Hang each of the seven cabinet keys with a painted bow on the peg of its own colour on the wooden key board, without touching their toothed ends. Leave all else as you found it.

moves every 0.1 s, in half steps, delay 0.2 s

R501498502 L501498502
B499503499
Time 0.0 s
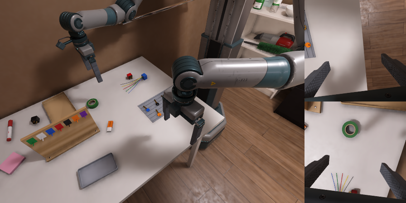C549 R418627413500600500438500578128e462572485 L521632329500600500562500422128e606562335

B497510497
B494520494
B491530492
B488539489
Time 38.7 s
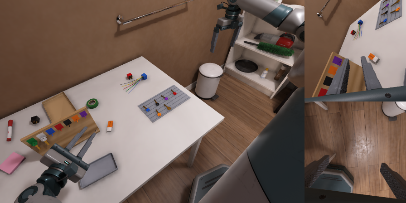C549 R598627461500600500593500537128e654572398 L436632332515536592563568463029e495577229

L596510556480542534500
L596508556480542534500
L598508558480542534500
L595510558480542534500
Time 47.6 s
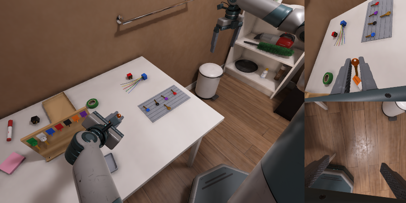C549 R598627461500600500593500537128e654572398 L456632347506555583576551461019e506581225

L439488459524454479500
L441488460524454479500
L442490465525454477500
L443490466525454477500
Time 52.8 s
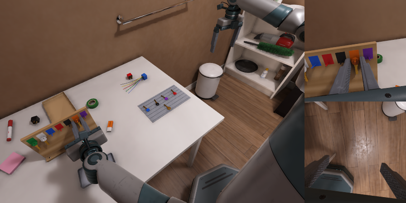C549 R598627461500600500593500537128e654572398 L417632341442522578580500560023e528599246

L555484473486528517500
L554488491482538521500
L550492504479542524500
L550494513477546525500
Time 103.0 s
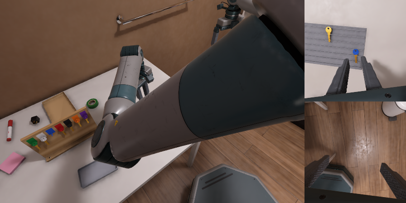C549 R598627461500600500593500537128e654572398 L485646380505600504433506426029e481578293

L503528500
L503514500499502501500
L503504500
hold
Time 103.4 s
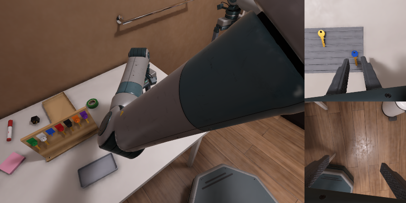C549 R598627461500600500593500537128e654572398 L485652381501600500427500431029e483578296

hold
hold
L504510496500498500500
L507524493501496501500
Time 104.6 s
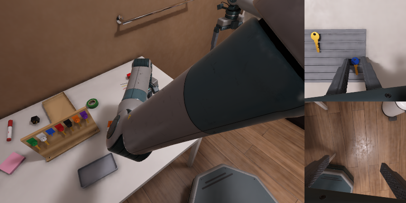C549 R598627461500600500593500537128e654572398 L487663380500600500429500430029e487582295

hold
hold
L501500499500500500493
hold
L501500499500500500493
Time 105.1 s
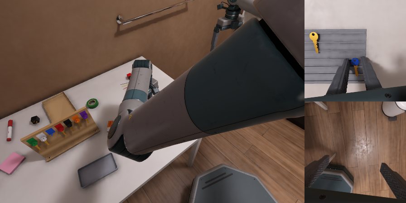C549 R598627461500600500593500537128e654572398 L487663380500600500429500430029e487582295

hold
L501500499500500500493
hold
L501500499500500500493
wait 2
L501488499
L501472499
L501446499500498500500
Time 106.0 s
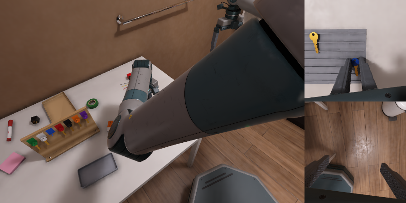C549 R598627461500600500593500537128e654572398 L487663380500600500429500430019e487582295

L500424497503494497500
L497422494506484492500
L493432490510472484500
L489448486513462479500
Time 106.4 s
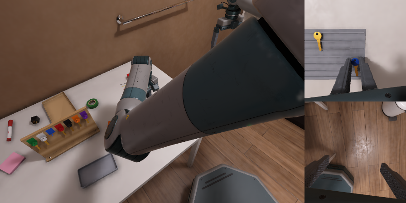C549 R598627461500600500593500537128e654572398 L487655380501600501430501428019e484580293

L487460484514458477500
L486466483517456477500
L484472482517454477500
L482474479517454477500
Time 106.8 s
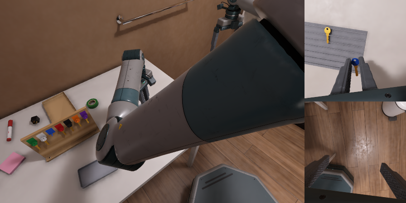C549 R598627461500600500593500537128e654572398 L485647378511599508446513417019e482580286

L477476477517454477500
L472476475518456479500
L467476470518456479500
L463476466518456479500
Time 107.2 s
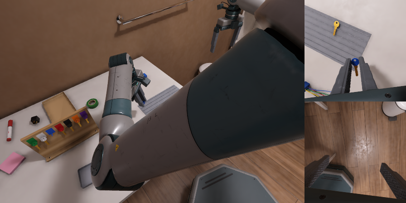C549 R598627461500600500593500537128e654572398 L481643374520595523474528407019e482581275

L460476463518456479500
L456478459518456479500
L453480456518456479500
L448480453520456477500
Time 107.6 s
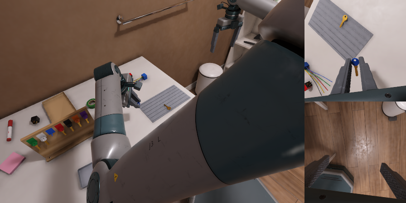C549 R598627461500600500593500537128e654572398 L474640369524590537501538408019e484581262

L445480451520454477500
L441480446520454480500
L438480444520454480500
L435480441520456480500
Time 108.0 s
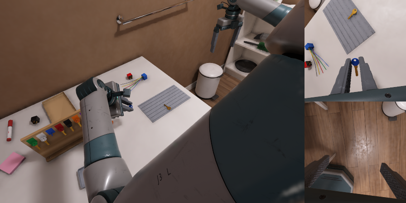C549 R598627461500600500593500537128e654572398 L465637362524582552529546416019e488581250

L433482439521456479500
L432482438521456479500
L431484436523456480500
L428484434521456482500
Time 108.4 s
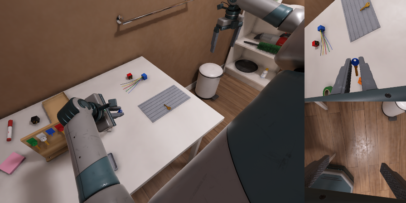C549 R598627461500600500593500537128e654572398 L455634353519573566553549431019e494582241

L428484434521456482500
L428484434523456480500
L429486435523456480500
L431488436523456480500
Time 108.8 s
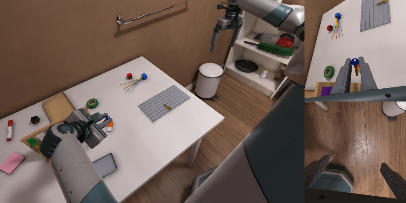C549 R598627461500600500593500537128e654572398 L444632344511564576571549449019e501584235

L431488439524456482500
L433488442524456482500
L435490444525456480500
L438490446525456480500
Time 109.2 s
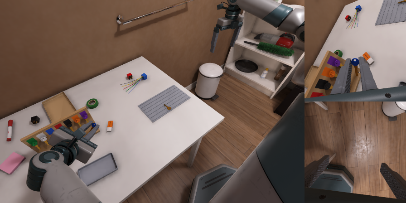C549 R598627461500600500593500537128e654572398 L431630333496552585587544477019e507586233

L441490449525458480500
L443492455524458482500
L445492459525458480500
L449494463525456480500
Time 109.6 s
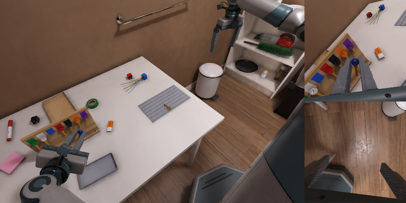C549 R598627461500600500593500537128e654572398 L422629326483543589593536500019e512589234

L452494466525456480500
L456496470527456482500
L458496475527458482500
L459496479527458482500
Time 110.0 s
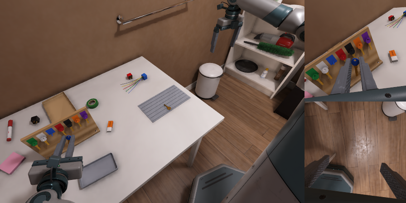C549 R598627461500600500593500537128e654572398 L413629320465532588593522529019e517593238

L462498484525460480500
L462500493523462483500
L462502501520468486500
L465506513514478491500
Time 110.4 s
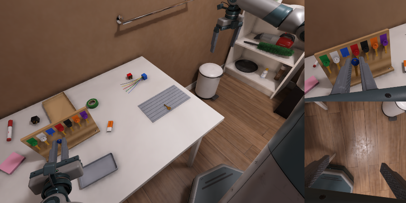C549 R598627461500600500593500537128e654572398 L407629318451526583587508549019e522596243

L470506521
L480504520
hold
L497498503
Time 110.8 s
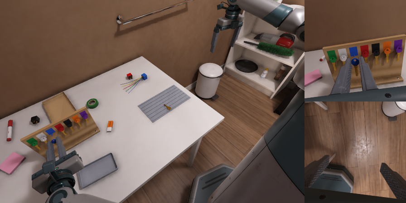C549 R598627461500600500593500537128e654572398 L401630320442522579581500559019e521598250

hold
hold
hold
L500498503
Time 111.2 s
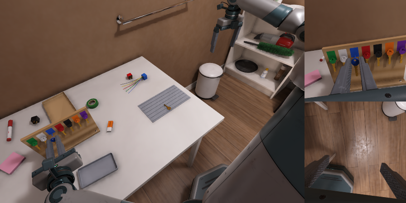C549 R598627461500600500593500537128e654572398 L400630321442522578580500559019e521598250

L497498506
L494500511
L492500514
L490502516
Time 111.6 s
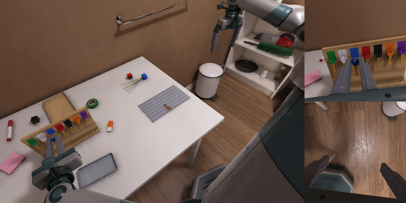C549 R598627461500600500593500537128e654572398 L400630322442522578580500559019e520598251

L492502514
L492502514
L492502514
L492502514500498500500
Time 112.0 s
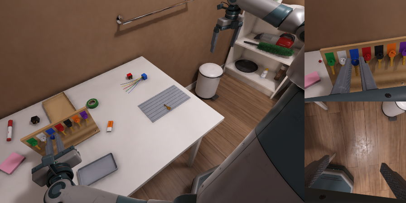C549 R598627461500600500593500537128e654572398 L398631325442522578580500559019e518598253

L490502513
L493502510
L496500507
L499500504
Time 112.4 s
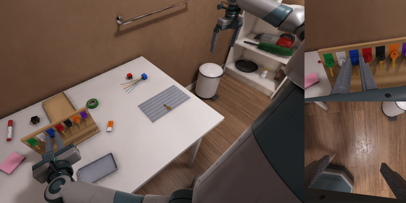C549 R598627461500600500593500537128e654572398 L396632327442522578580500560019e516598256

hold
hold
hold
L501496499500500500510
L501496499500500500504
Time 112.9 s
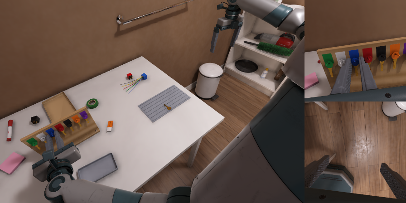C549 R598627461500600500593500537128e654572398 L396632328441522578580500560019e516598256

hold
hold
L504496499
L507496493
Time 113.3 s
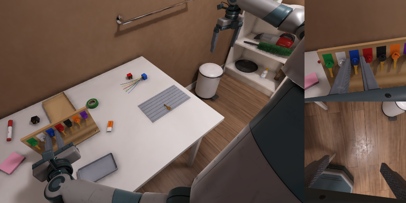C549 R598627461500600500593500537128e654572398 L395632328442523578580500560023e516598256

L514494486
L524488470
L537478455
L552466436
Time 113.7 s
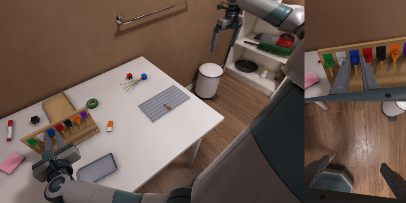C549 R598627461500600500593500537128e654572398 L396632326441523578580500560023e517598254

L564452422500502500530
L568436415
L568426415
L561424425
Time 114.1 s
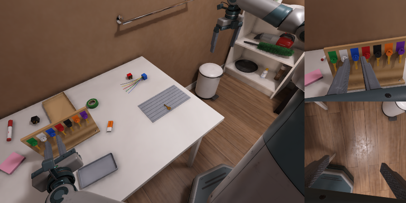C549 R598627461500600500593500537128e654572398 L404627316442523578580500560053e526597242

L552428436
L541440453
L530454467
L518470482
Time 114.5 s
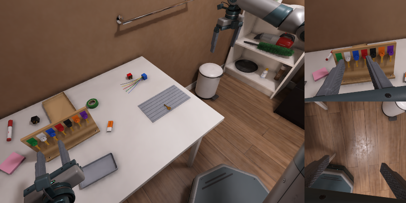C549 R598627461500600500593500537128e654572398 L413616304442523578580500560053e535594230

hold
hold
hold
hold
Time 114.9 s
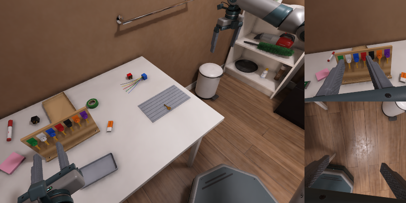C549 R598627461500600500593500537128e654572398 L415611301442523578580500560053e537593227

hold
hold
hold
hold
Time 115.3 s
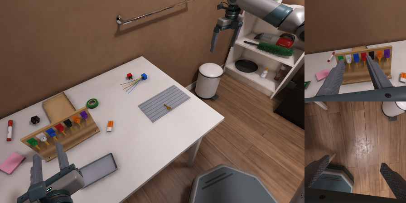C549 R598627461500600500593500537128e654572398 L415611301442523578580500560053e537593227

hold
hold
hold
hold
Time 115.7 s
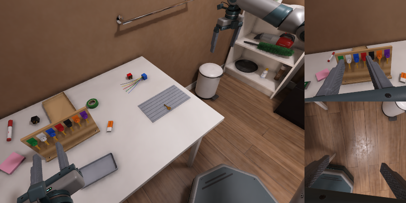C549 R598627461500600500593500537128e654572398 L415611301442523578580500560053e537593227

done
